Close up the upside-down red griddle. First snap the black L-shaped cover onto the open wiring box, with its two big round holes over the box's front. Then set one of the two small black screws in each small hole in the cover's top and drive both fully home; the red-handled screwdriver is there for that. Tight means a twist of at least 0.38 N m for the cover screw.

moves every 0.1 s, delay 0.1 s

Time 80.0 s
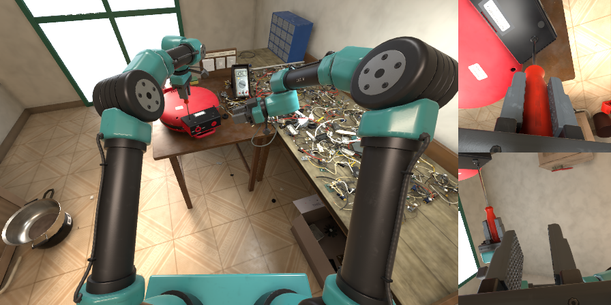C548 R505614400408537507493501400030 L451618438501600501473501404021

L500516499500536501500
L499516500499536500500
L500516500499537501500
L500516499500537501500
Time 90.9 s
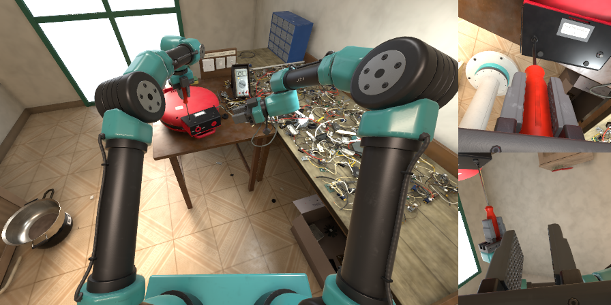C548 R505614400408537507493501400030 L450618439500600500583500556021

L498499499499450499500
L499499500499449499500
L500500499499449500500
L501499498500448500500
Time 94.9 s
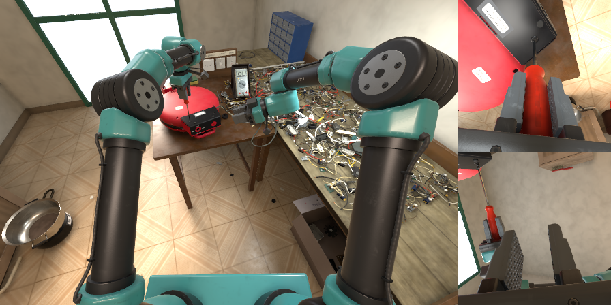C548 R505614400408537507493501400030 L451618438500600501466501406021

L499516500499537500500
L499516500499537500500
L499516499500537500500
L500516499500538501500
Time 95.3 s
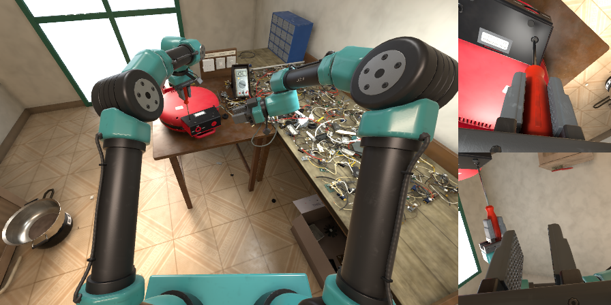C548 R505614400408537507493501400030 L451618438501600501423501437021

L500517499500538501500
L499516500499537501500
L499516500499537501500
L499516501499538501500
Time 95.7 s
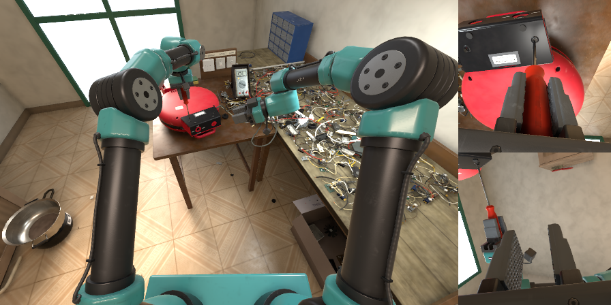C548 R505614400408537507493501400030 L451618438501600501401501486021

L499517499500537501500
L499516500500537501500
L499516501499538501500
L499516501499537501500
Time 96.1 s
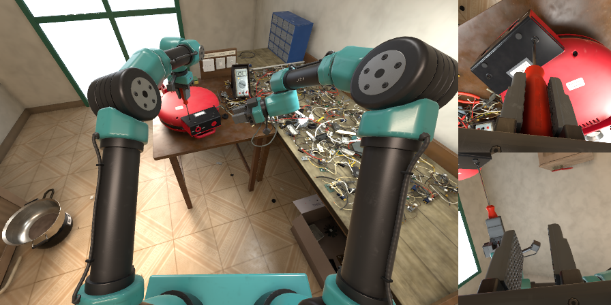C548 R505614400408537507493501400030 L450618437501600501409501540021

L499517500500537501500
L499517501500537501500
L499516501500538501500
L499516501500537501500
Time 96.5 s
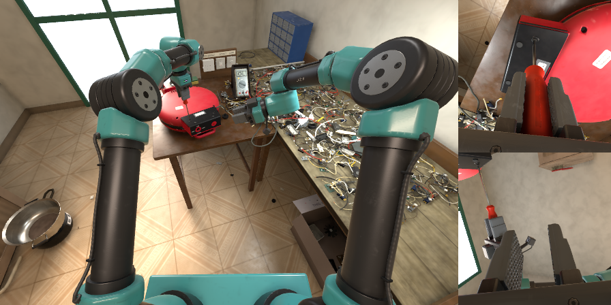C548 R505614400408537507493501400030 L450619438501600501442500582021

L500516501500537502500
L500516501500537502500
L499516501500538501500
L500516501500537501500
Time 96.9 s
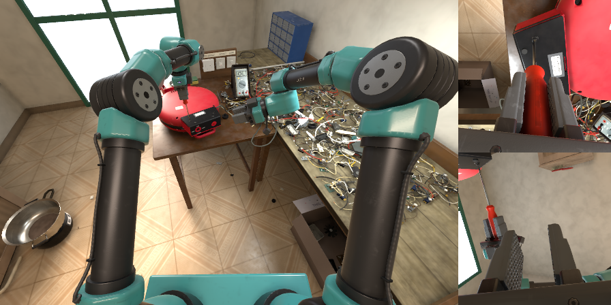C548 R505614400408537507493501400030 L450619438501600501493499600021

L500516502500537501500
L500516503499537501500
L500516502500538501500
L500517501501538501500
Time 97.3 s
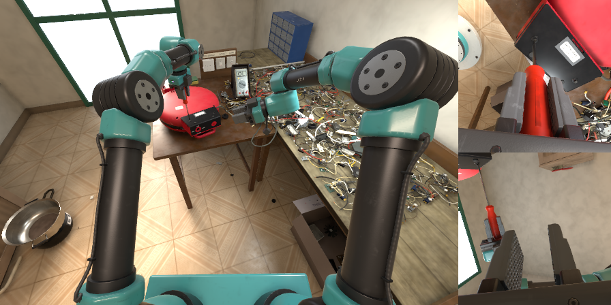C548 R505614400408537507493501400030 L450619438501600500546500589021

L501517502500537501500
L501516502500534501500
L501516501500521501500
hold
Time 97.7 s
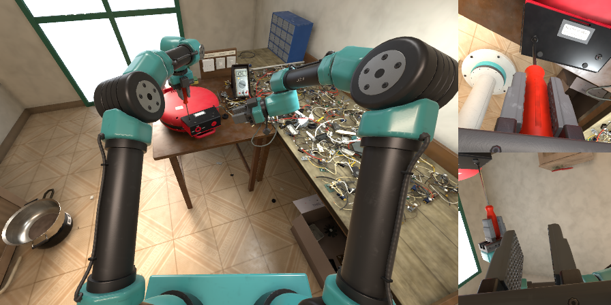C548 R505614400408537507493501400030 L450619439501600500583499556021

hold
L500515501
L500507501
L500499500500497500500
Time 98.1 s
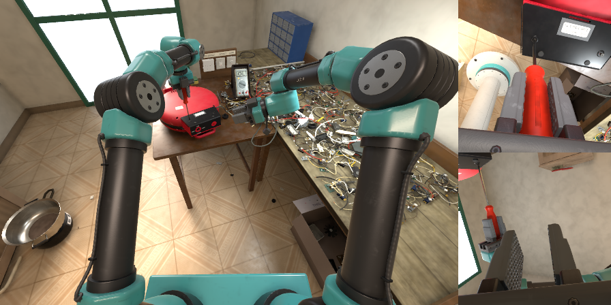C548 R505614400408537507493501400030 L450619439501600500584500554021

L500497500500479500500
L500497499500460500500
L500499500499451500500
L500499500499449500500
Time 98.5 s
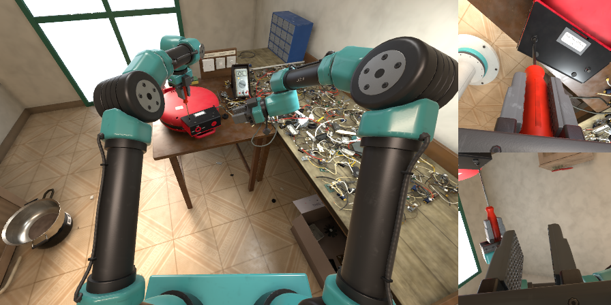C548 R505614400408537507493501400030 L450618438500600500556500583021

L500500498500449500500
L500499498500449500500
L500499498500449499500
L500500499499449499500
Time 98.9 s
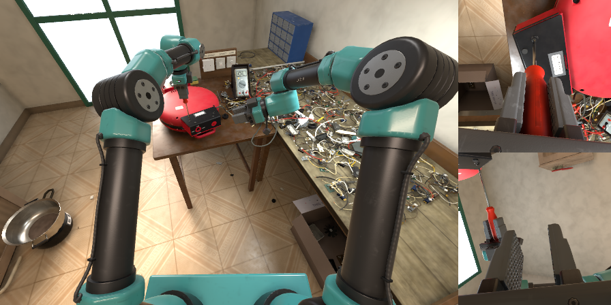C548 R505614400408537507493501400030 L450618438500600500481500598021

L499499499499448499500
L501500500499448500500
L502499499500449500500
L503500499500449500500
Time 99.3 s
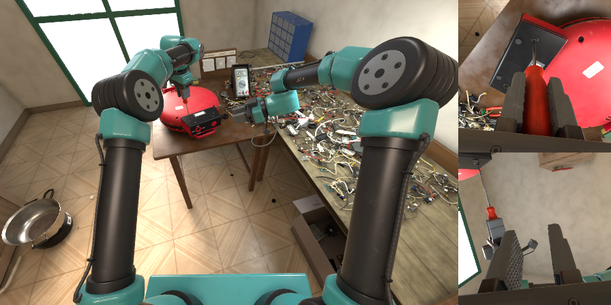C548 R505614400408537507493501400030 L451618438500600500417500556021

L500500499500449499500
L501500501499449499500
L500499501499448499500
L502500500500449500500
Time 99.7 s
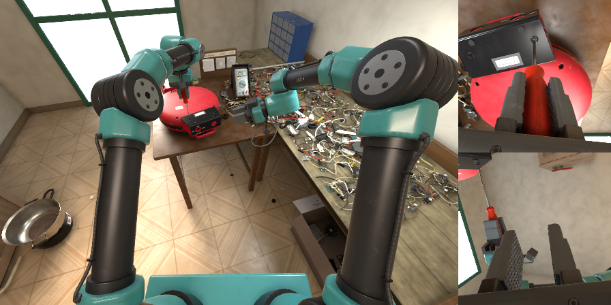C548 R505614400408537507493501400030 L451618438501600500402501482021

L501500500500449500500
L502500502499449500500
L500500502499449499500
L500500500500449499500
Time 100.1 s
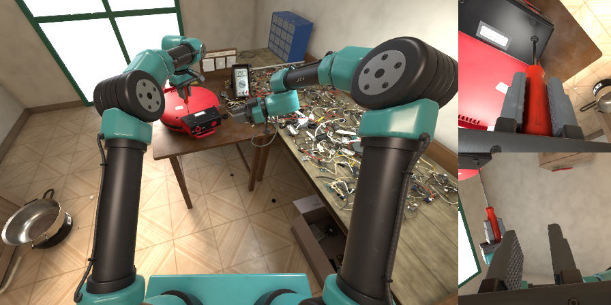C548 R505614400408537507493501400030 L452618438500600500443500418021

L501499501500448500500
L501500502499449500500
L500500502499448500500
L499500501500449500500
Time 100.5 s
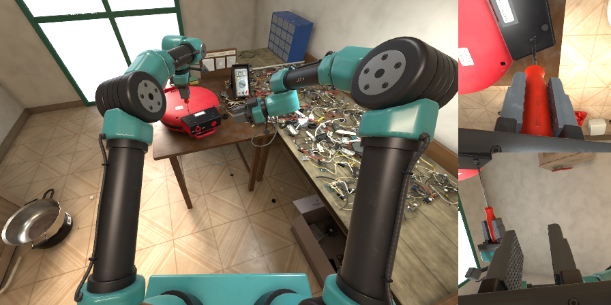C548 R505614400408537507493501400030 L452618439500600500517500401021

L500500501500450500500
L499506500500466499500
L500514500500486500500
L500514500
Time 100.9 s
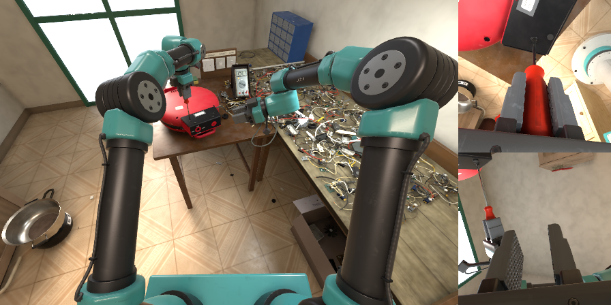C548 R505614400408537507493501400030 L451618439501600501569500428021

hold
L500515500
hold
L500515501499502500500
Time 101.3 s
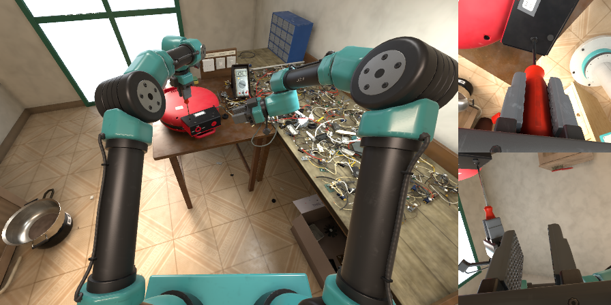C548 R505614400408537507493501400030 L451618439500600501570500429021

L500515501499513500500
L501516499500527501500
L501516499500535501500
L501517499500537501500
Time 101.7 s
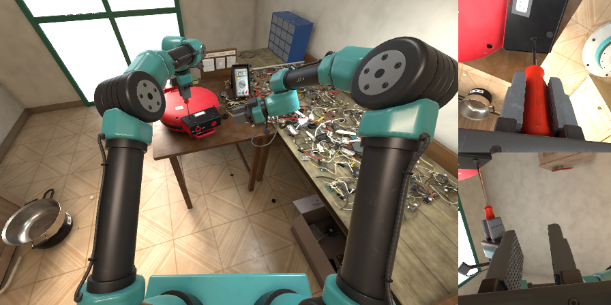C548 R505614400408537507493501400030 L452618439500600501550501413021

L499517501499537500500
L501517501499537501500
L500517500500537501500
L500517498501538501500
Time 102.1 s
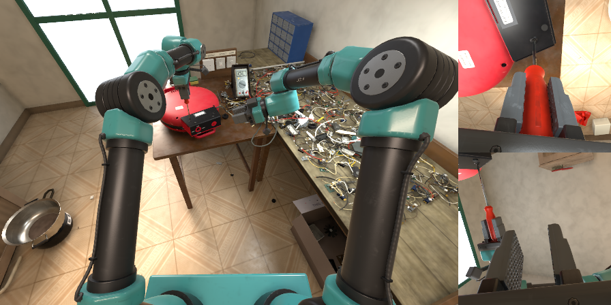C548 R505614400408537507493501400030 L452618439500600500498500400021

L499516500500538500500
L500517500500538501500
L500516500500537501500
L500516499501537501500
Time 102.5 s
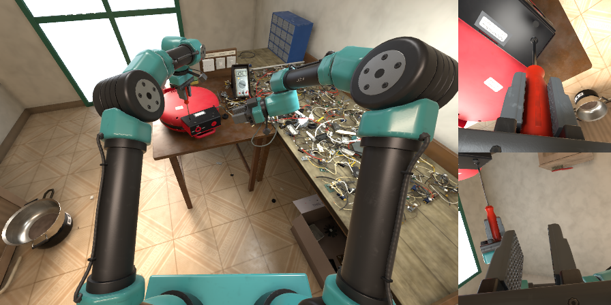C548 R505614400408537507493501400030 L452618438501600500446501416021

L500517500500537501500
L500516501500537501500
L498516501500538500500
L499516501500538500500
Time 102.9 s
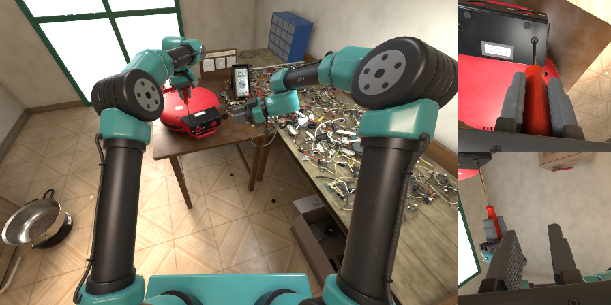C548 R505614400408537507493501400030 L451618438500600500410500456021

L500516501500537501500
L500516500501537501500
L499516500501537500500
L499516502500537500500
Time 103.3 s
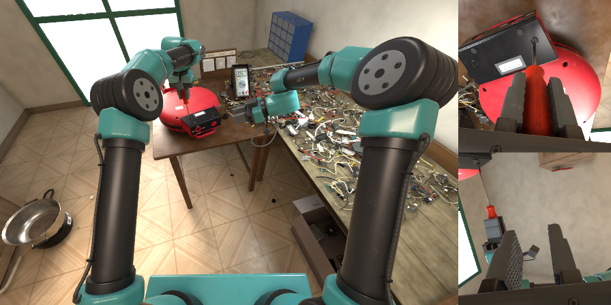C548 R505614400408537507493501400030 L451618437500600500400500510021

L499517502500537500500
L500516502500537500500
L499516501501538500500
L500516501501538500500
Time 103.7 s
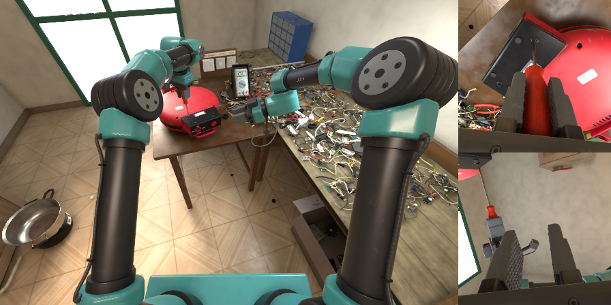C548 R505614400408537507493501400030 L450618438500600500420500560021

L500516502500538500500
L501516502500537501500
L500517502500537500500
L501516502500537500500
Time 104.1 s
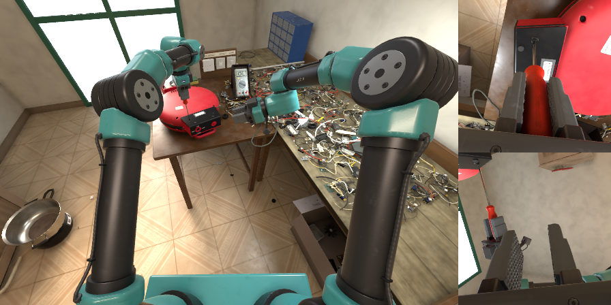C548 R505614400408537507493501400030 L450618438500600500463500593021

L501516502500537500500
L501516501500537500500
L500516501500537499500
L500516501500538499500
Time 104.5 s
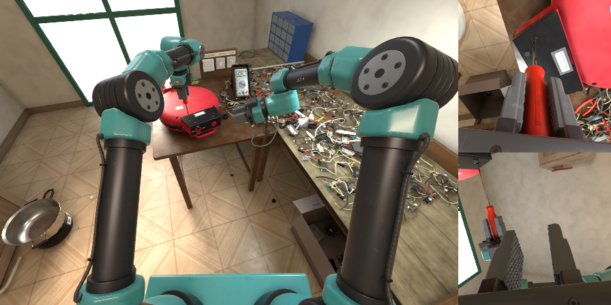C548 R505614400408537507493501400030 L450618438500600500516500599021

L501517501500538500500
L501517501500538500500
L501516502499537500500
L501517502499536500500
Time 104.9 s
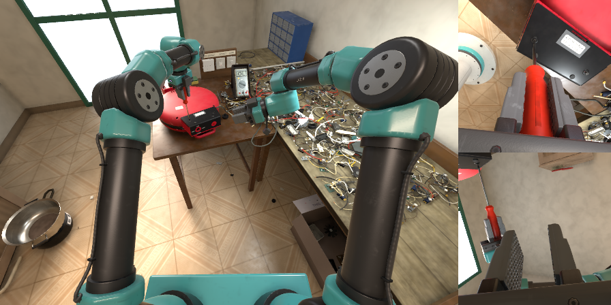C548 R505614400408537507493501400030 L450618439500600501565499576021

L501517500500525500500
hold
L501516501499503500500
hold
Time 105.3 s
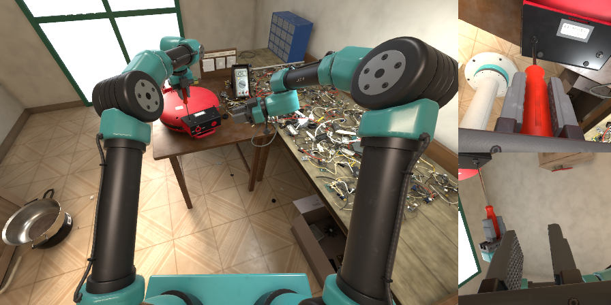C548 R505614400408537507493501400030 L450618439501600501584499555021

hold
L500507500
L501499499500497500500
L501497498500479500500
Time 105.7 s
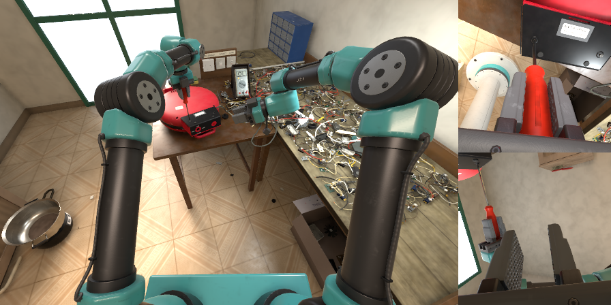C548 R505614400408537507493501400030 L450618439500600500584500555021

L499497500499460499500
L498499500499451499500
L499500499499449500500
L500499499499449500500
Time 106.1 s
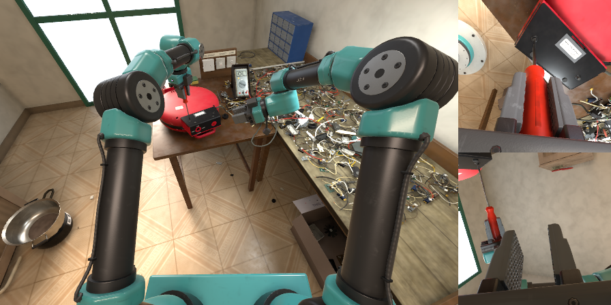C548 R505614400408537507493501400030 L450618438501600500538500592021

L501500499499448500500
L501499498500448500500
L501499498500449500500
L500500498500449499500
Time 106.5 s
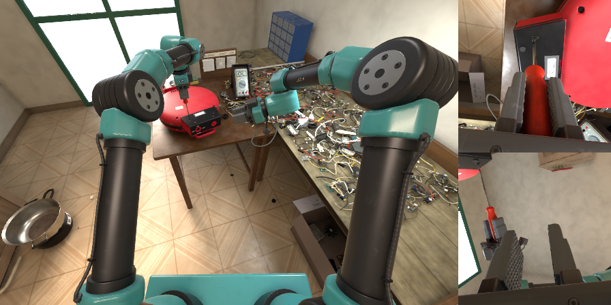C548 R505614400408537507493501400030 L450618438500600500462500593021

L500500500499448499500
L500499500499449499500
L502500500499449500500
L502500499500448500500
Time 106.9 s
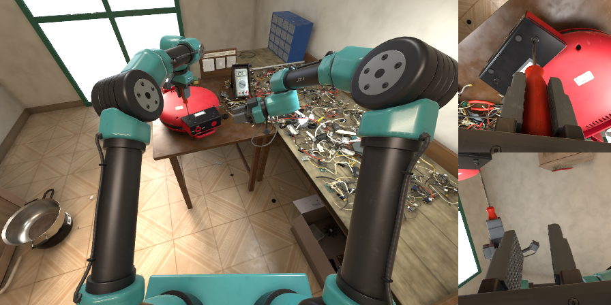C548 R505614400408537507493501400030 L451618438501600500408501539021

L502500499500448500500
L502499500500449500500
L501500502499449499500
L500500502499449499500
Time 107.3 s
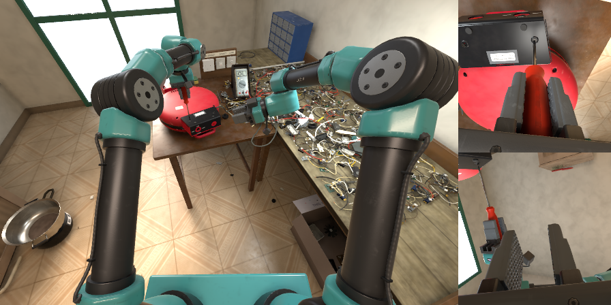C548 R505614400408537507493501400030 L452618438500600500407500463021

L501500500500449500500
L502500500500448500500
L500499500500448499500
L499500502499449499500
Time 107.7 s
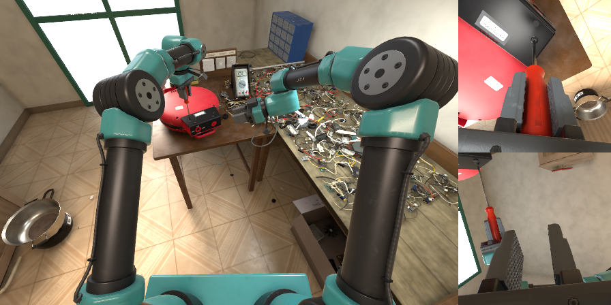C548 R505614400408537507493501400030 L452618438500600500460500408021

L500500502499449500500
L500501502499449500500
L500499501500449500500
L500500501500450500500
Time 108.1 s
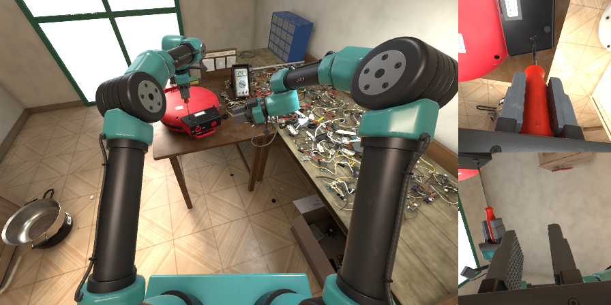C548 R505614400408537507493501400030 L451618439500600500537500407021

L500506501500466500500
L500514500
L500512500500498500500
L500512500
